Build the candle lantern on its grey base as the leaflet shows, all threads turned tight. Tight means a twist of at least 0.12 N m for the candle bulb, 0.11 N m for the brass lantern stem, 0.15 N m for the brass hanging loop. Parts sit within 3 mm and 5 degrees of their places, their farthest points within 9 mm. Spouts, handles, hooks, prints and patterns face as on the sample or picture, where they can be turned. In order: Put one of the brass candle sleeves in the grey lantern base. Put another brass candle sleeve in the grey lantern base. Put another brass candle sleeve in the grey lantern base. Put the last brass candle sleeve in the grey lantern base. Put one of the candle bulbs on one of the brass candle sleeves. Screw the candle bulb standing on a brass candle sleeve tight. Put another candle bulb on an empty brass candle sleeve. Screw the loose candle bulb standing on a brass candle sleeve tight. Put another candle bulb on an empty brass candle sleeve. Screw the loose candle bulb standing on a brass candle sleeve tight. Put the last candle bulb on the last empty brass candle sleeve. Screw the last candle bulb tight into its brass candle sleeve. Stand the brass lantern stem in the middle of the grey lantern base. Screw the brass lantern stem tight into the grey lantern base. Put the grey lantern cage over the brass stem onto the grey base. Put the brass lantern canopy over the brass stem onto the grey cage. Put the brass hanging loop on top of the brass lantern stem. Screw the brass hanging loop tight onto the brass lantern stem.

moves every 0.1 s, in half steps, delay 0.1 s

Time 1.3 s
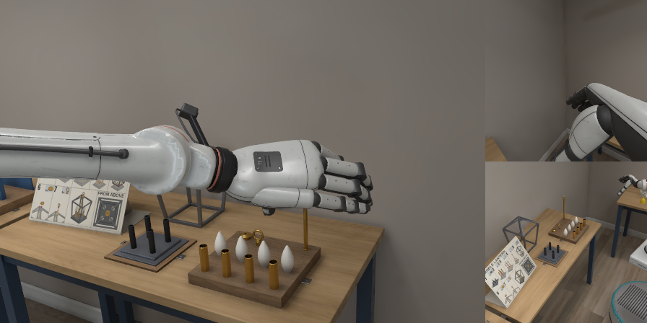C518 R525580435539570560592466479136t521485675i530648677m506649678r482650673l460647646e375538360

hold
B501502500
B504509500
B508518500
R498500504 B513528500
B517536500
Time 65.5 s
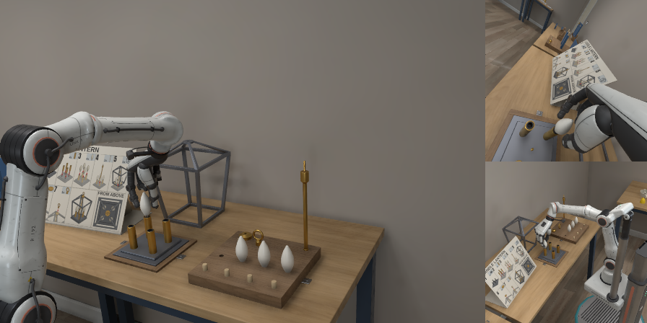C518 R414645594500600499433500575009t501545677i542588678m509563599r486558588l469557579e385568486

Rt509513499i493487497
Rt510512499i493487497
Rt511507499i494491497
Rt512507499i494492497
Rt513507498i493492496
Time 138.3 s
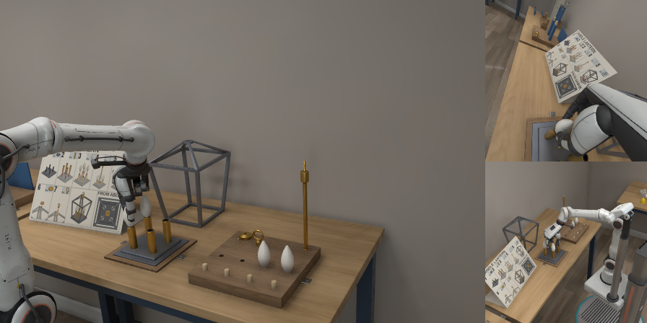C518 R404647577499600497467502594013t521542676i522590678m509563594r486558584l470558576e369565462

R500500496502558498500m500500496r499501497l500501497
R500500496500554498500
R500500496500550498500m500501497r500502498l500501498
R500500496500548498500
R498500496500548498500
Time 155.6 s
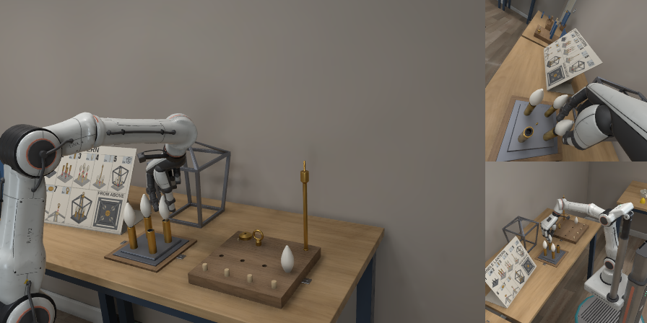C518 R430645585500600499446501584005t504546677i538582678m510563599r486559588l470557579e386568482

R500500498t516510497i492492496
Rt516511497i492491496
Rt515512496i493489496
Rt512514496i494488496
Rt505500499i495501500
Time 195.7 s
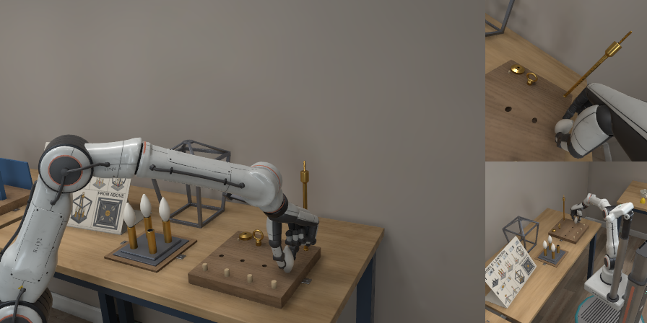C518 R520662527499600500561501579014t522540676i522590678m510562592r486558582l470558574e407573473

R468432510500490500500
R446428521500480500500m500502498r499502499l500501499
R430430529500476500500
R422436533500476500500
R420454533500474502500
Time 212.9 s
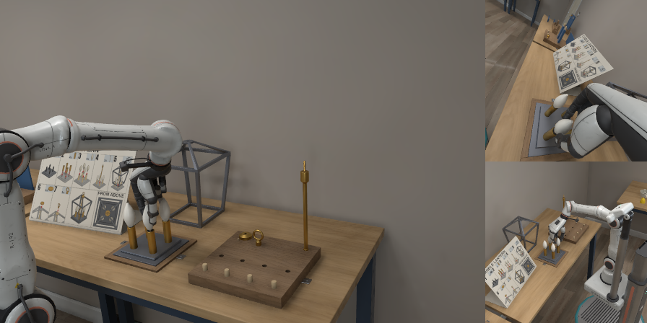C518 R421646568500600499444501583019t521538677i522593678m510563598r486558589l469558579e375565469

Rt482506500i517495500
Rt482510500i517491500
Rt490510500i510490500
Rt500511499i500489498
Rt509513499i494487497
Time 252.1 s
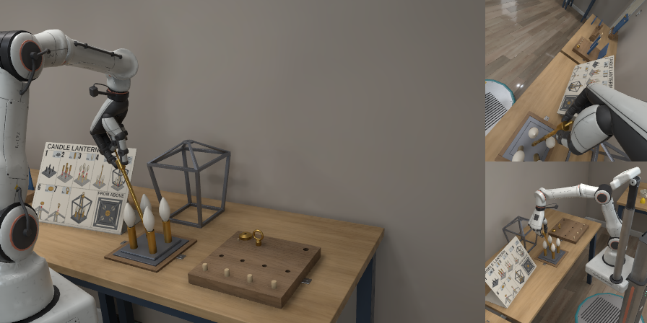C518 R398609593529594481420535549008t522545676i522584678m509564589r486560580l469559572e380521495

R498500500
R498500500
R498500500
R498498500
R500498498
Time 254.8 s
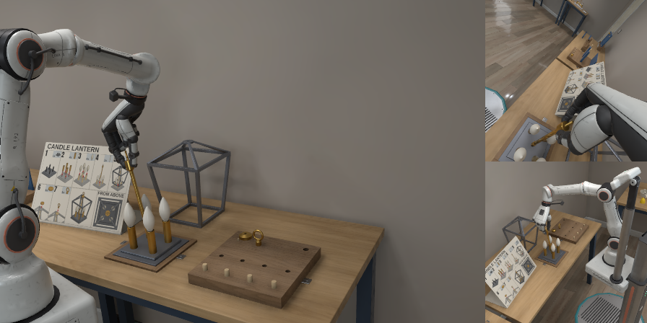C518 R409608586512599493416514552008t522545676i522584678m509564589r486560580l469559572e384519489

R551490465512502518500
R538496473508500514500
R522498484504500508500
R510498492500500504500
hold
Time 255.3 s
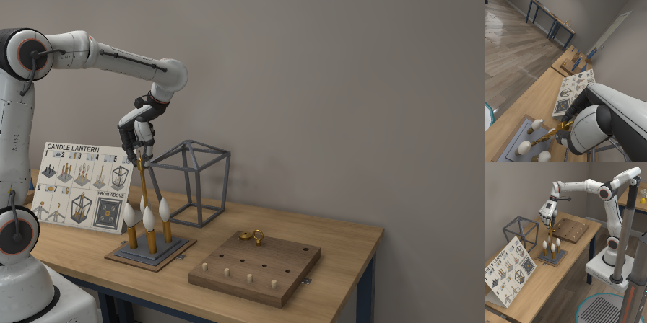C518 R417607581499600501415499553008t522545676i522584678m509564589r486560580l469559572e388520487

hold
hold
hold
R500498496
R500502496
R500506496
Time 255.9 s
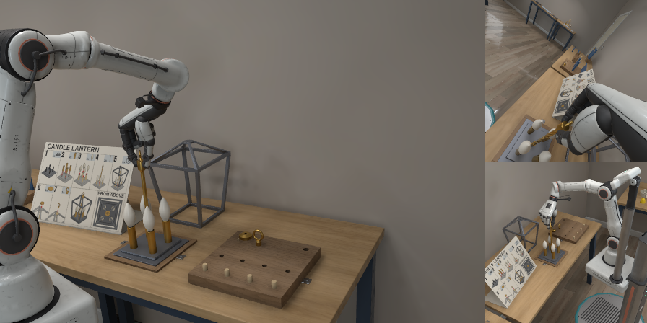C518 R417608581500600500415500553008t522545676i522584678m509564589r486560580l469559572e388520488

R500506498
R500506498
R500496498
hold
hold
hold
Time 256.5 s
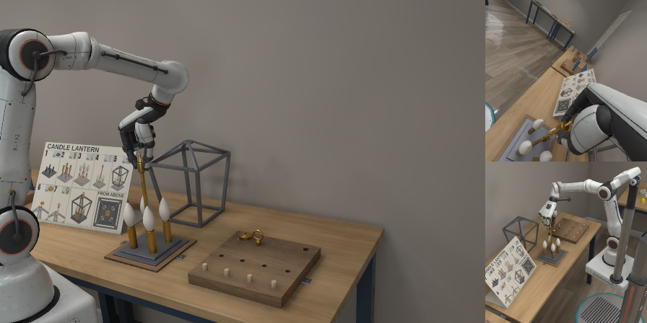C518 R417609581499600500415499553008t522545676i522584679m509564589r486560580l469559572e388520488

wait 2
Rt501515496i502485496m500500501r500500501
Rt500502499i500498499m500500502r500499502l500499502
Rt500495500i500505500m500499504r500499503l500499503
Rt496496500i504504500r500499503
Rt490499500i510501500m500500504r500500503l501500503
Rt484505500i514496500r500500503
Rt485508500i513493500m500500503l501500502
Rt493509500i507492500r500499502
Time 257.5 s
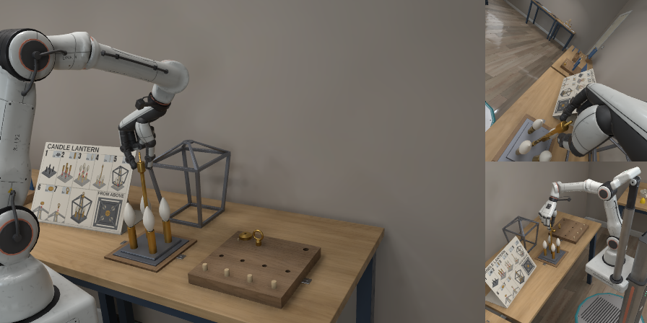C518 R417609581500600500415500553012t512542677i532587679m510564595r486559585l469558577e388520488

Rt503511499i499489498m500500502l500499501
Rt511514498i494485496
Rt512514498i493485495r500500501l501500501
Rt513509499i494489496m500500501l501500501
Rt514509498
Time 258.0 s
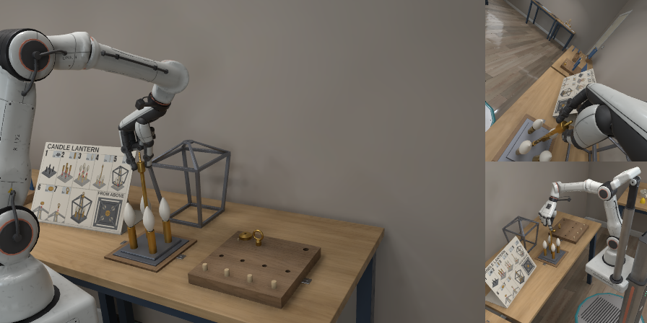C518 R417609581500600500415500553000t507552676i537577679m509564597r486558587l469558578e388520488

Ri494489495r500500501l500500501
Rt514511496i493488494
Rt515512496i493488494
Ri494487494m500500501
Rt514515495i495485494
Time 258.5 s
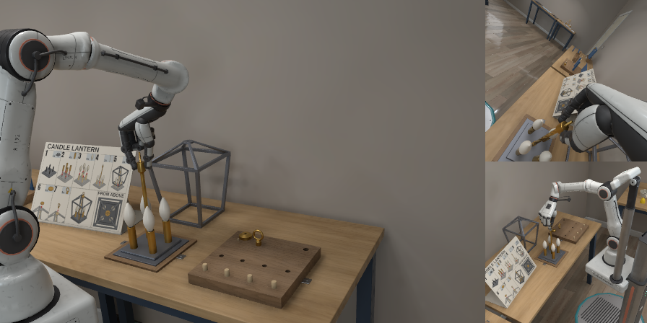C518 R417609581500600500415500553004t513547677i531582679m509564598r486559588l469558579e388520488

Ri496484495
Rt510517495i498484495
Rt502498500i498502500
Rt500496500i500505500
Rt498496500i502504500
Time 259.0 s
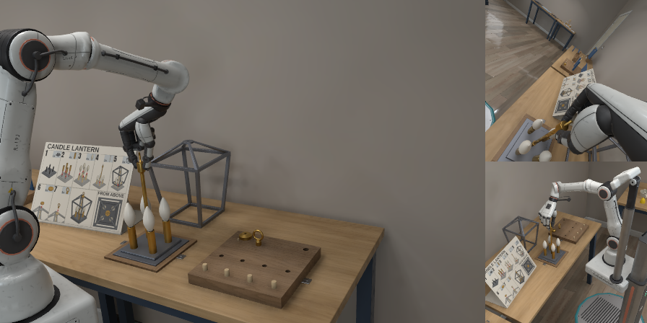C518 R417609581500600500415500553010t522544677i522585679m510564599r486559588l469558579e388520488

R500498496t493499500i508501500
Rt487503500i513497500
Rt484507500i514493500
Rt489508499i510492499
Rt499510499i502490498
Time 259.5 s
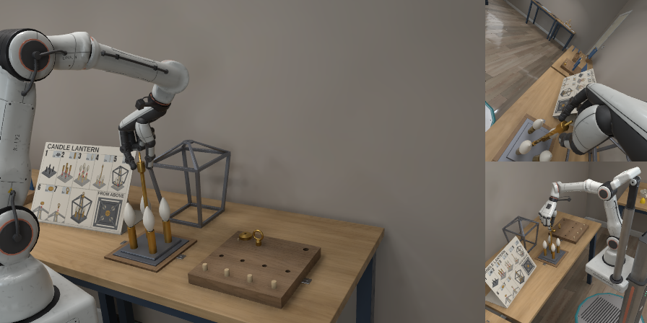C518 R417609581500600500415500553009t509544677i535585679m509564599r486559588l469558579e388520488

Rt508513498i495487496
Rt512515498i493485496
Rt513509499i494489497
Rt513509499i494489496
Rt514510498i494489495
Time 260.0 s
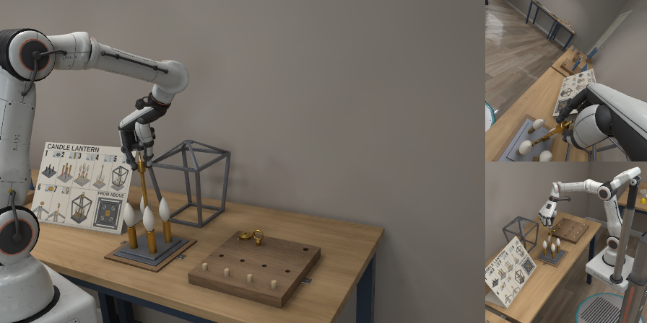C518 R417608581500600500415500553000t508551677i537577679m509564599r486559588l469558579e388520488

Rt514511497i494489495
Rt514512496i493488494
Rt514513495i493487494
Rt514515495i494486494
Ri496485495
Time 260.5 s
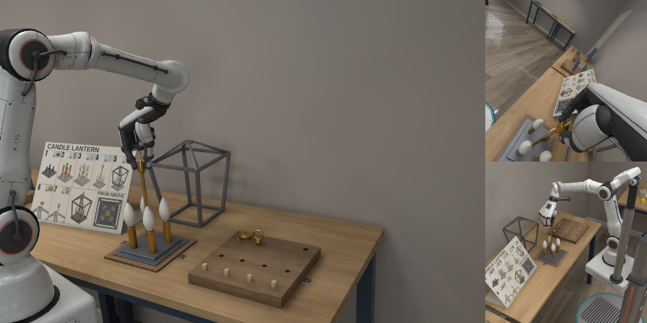C518 R417609581500600500415500553006t516546677i528583679m509564599r486559588l469558579e388520488

Rt510517495i498484495
Rt502499500i497501500
Rt501496499i499504499
Rt500496499
Rt496498500i505502500
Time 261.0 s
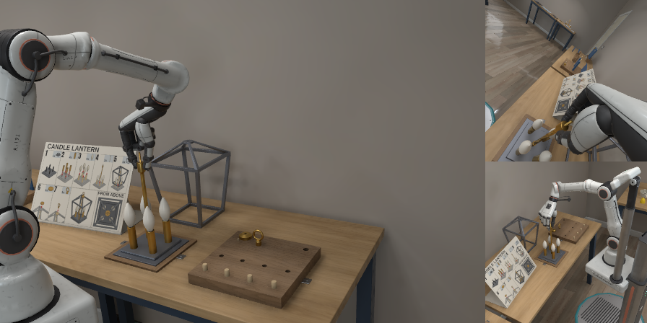C518 R417609581499600500415500553010t522543677i522586679m510564599r486559588l469558579e388520488

Rt489501500i511499500
Rt484506500i515495500
Rt486508500i513492500
Rt494509500i505491500
Rt505512499i497488498
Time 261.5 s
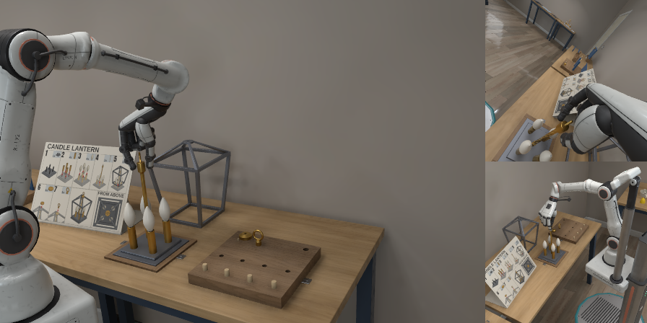C518 R417609581500600500415500553005t505547677i540582679m509564599r486559588l469558579e388520488

Rt511515498i492485496
Rt513510499
Rt513509499i494489496
Rt514510498
Rt514510497i494489495
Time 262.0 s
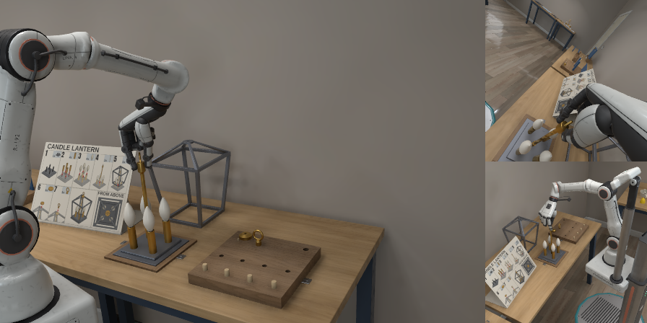C518 R417608581500600500415500553000t508551677i536578679m509564599r486559588l469558579e388520488

Rt514511496i493488494
Rt514513496i493487494
Rt514514495i494486494
Rt513516495i496485494
Ri497484494
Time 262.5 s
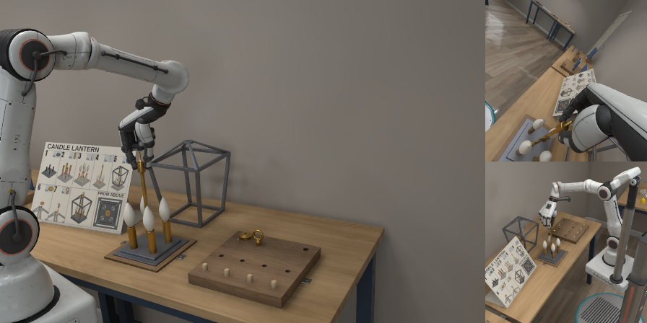C518 R417609581500600500415500553006t516546677i528583679m509564599r486559588l469558579e388520488

Rt503500499i496500499
Rt501497499i498502499
Rt501495500i500504500
Rt498497500i503503500
Rt491500500i508500500
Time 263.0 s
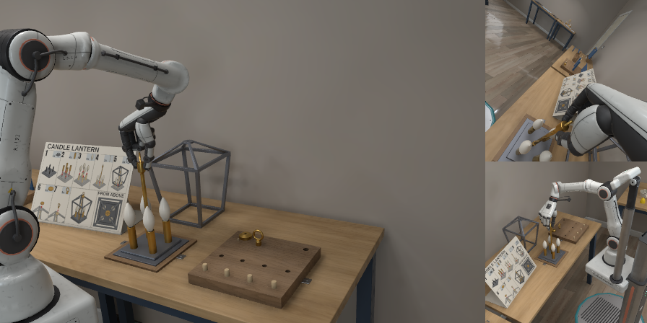C518 R417609581500600500415500553012t522542676i522587678m510564599r486559588l469558579e388520488

Rt485504500i513496500
Rt484508500i514493500
Rt491509500i509492500
Rt501511499i500490498
Rt510514498i494486496
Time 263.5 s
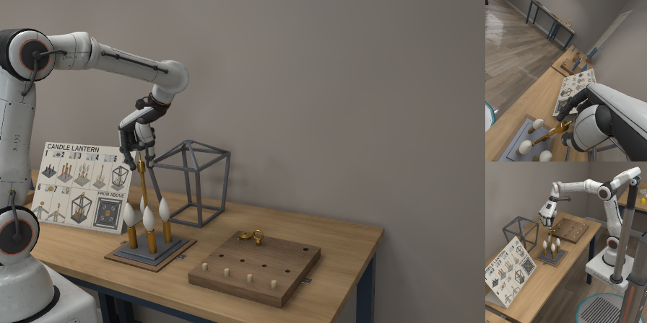C518 R417609581500600500415500553002t504549677i540581679m509564599r486559588l469558579e388520488

Rt512514497i493485495
Rt513509499i494489497
Rt513509499i494489496
Rt514509498i494489495
Rt514511497i494488495
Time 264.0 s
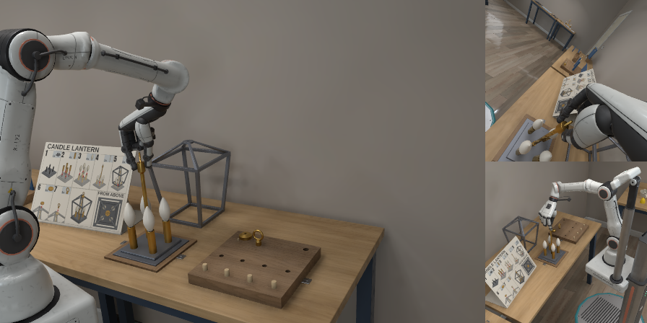C518 R417608581500600500415500553000t509550677i535579679m509564599r486559588l469558579e388520488

Rt515512496i494487494
Rt514513495i494486494
Rt514515495i495486494
Ri495485495
hold
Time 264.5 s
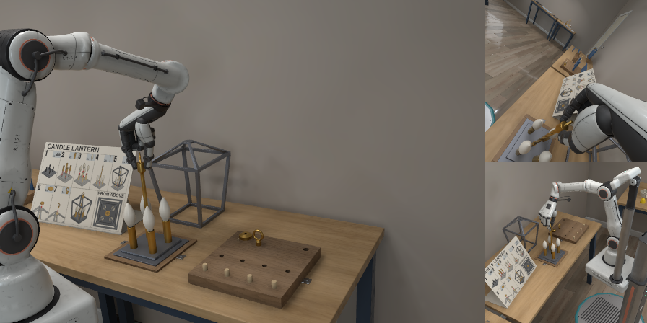C518 R417609581499600500415500553007t517545677i527583679m509564599r486559588l469558579e388520488

Rt503499499i498501499
Rt500496499i500504499
Rt499496499i501504499
Rt494498500i506502500
Rt488502500i512498500
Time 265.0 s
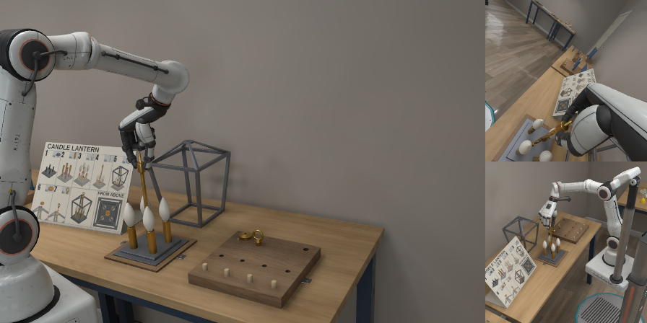C518 R417609581500600500415500553013t522541676i523588678m510564599r486559588l469558579e388520488

Rt484506500i515494500
Rt488509500i511492500
Rt497510500i504491500
Rt506513499i496487498
Rt511515498i492484496
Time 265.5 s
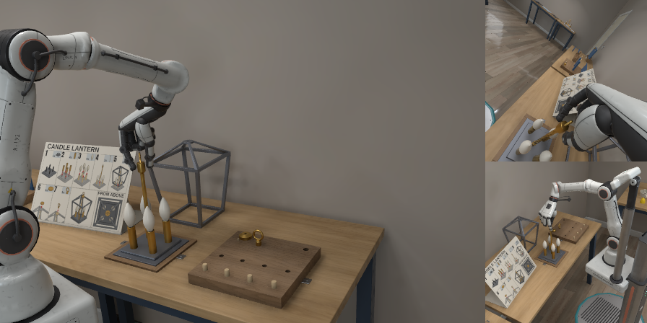C518 R417609581500600500415500553000t506551676i539579679m509564599r486559588l469558579e388520488

Rt513509499i493488496
Ri494489496
Rt514510498i495489495
Rt514511497i495488495
Rt514512496i494488494
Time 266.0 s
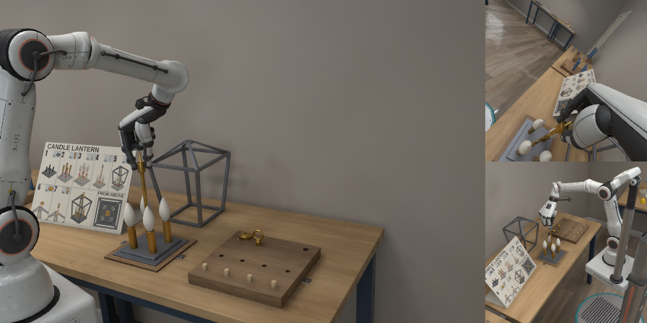C518 R417608581500600500415500553001t509550677i535579679m509564599r486559588l469558579e388520488

Rt514513495i493487494
Rt514514495i494486494
Rt513516495i495485494
hold
R500498496t503500499i497500499
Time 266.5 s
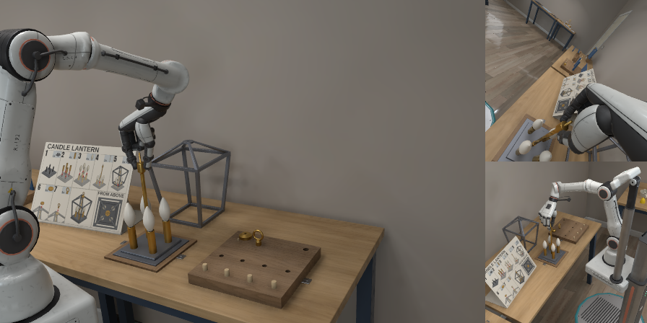C518 R417609581500600500415500553007t519545677i526584679m509564599r486559588l469558579e388520488

Rt501496499i499503499
Rt500495500i499504500
Rt497497500i503502500
Rt490500500i509500500
Rt485505500i515495500
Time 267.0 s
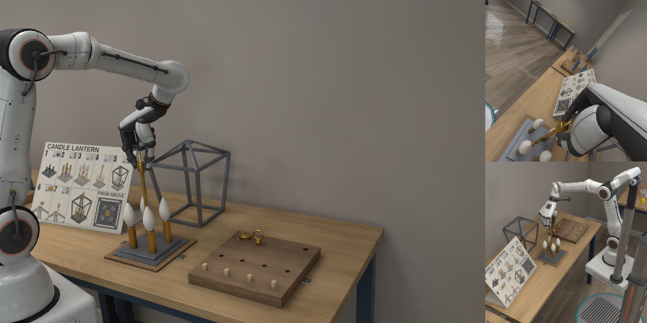C518 R417609581500600500415500553014t520541677i524588679m510564599r486559588l469558579e388520488

Rt485508500i514493500
Rt493509500i507492500
Rt503512499i499489498
Rt510515498i493485496
Rt512514497i493485495
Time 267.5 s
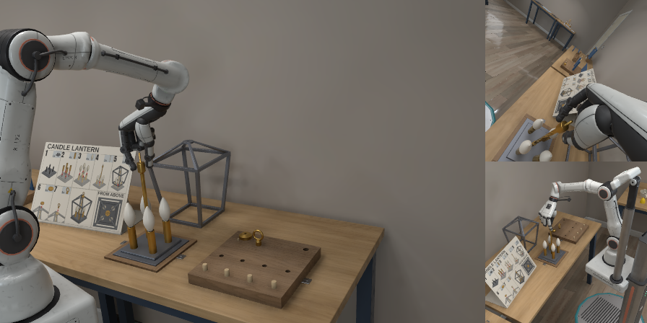C518 R417609581500600500415500553000t506551676i539579678m509564599r486559588l469558579e388520488

Rt513509499i494489496
hold
Rt514510498i494489495
Rt514511496i493488494
Rt514512495i492487494
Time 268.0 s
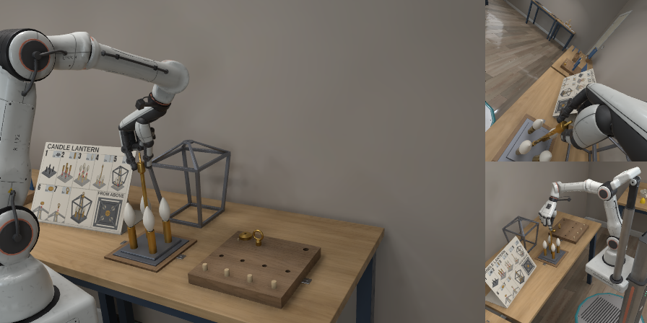C518 R417609581500600500415500553000t510550677i535580679m509564599r486559588l469558579e388520488

Rt514513495i493486494
Rt513515495i495485494
Rt512517495i497485495
hold
Rt502498500i498502500
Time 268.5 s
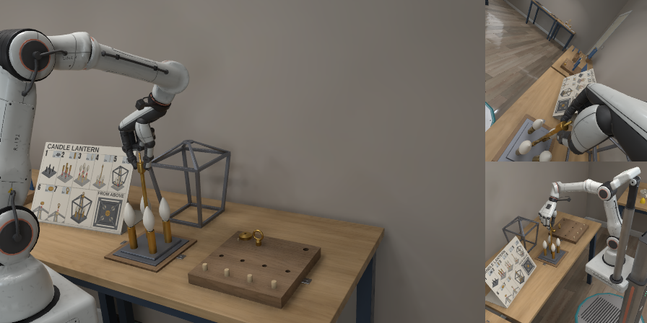C518 R417609581500600500415500553008t520545677i524584679m509564599r486559588l469558579e388520488

Rt500495500i499504500
Rt498496500i502504500
Rt492498500i507501500
Rt486503500i513497500
Rt484507500i514493500
